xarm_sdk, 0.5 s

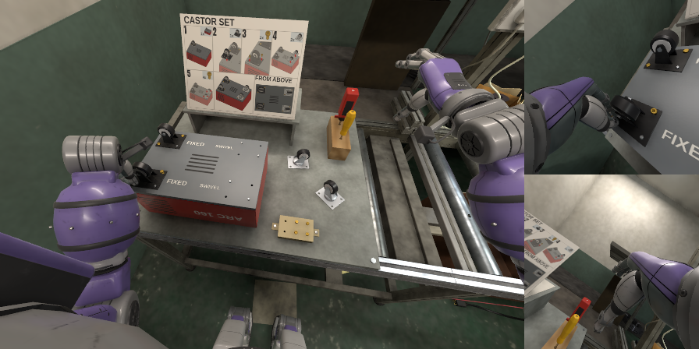R 549 -239 373, 70 12 -71, 70 13 71, 96, tips 15 -12 123, 21 106 124, 4 106 125, -13 107 122. L 334 414 174, 0 0 -100, -51 -86 0, 1, tips 15 -38 124, 21 -53 125, 4 -54 126, -12 -49 122. Base. Head 9 55. Camera 90 11 632, 57 9 -82, 15 -99 0
right.set_servo_cartesian([549.2, -239.2, 372.7, 135.0, 0.3, 100.2])
right.set_gripper_position(850)
right.move_thumb(15.0, -12.0, 123.1)
right.move_index(21.1, 105.7, 124.2)
right.move_middle(4.0, 106.4, 125.3)
right.move_ring(-12.5, 106.7, 121.6)
left.set_servo_cartesian([334.4, 414.2, 174.3, 179.8, -0.1, -30.8])
left.set_gripper_position(7)
left.move_thumb(14.9, -38.1, 124.4)
left.move_index(21.4, -53.3, 125.4)
left.move_middle(3.8, -54.4, 125.6)
left.move_ring(-12.2, -48.8, 122.0)
base.move(0.0, 0.0, 0.0)
head.move(8.7, 55.0)

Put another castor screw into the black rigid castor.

right.set_servo_cartesian([549.3, -239.2, 372.7, 135.0, 0.3, 100.2])
right.move_thumb(14.9, -12.0, 123.1)
right.move_ring(-12.6, 106.7, 121.6)
left.set_servo_cartesian([336.9, 417.3, 175.8, 179.8, -0.1, -30.8])
left.set_gripper_position(0)
left.move_thumb(13.8, -44.6, 123.3)
left.move_index(21.0, -50.2, 124.3)
left.move_middle(4.4, -49.6, 123.5)
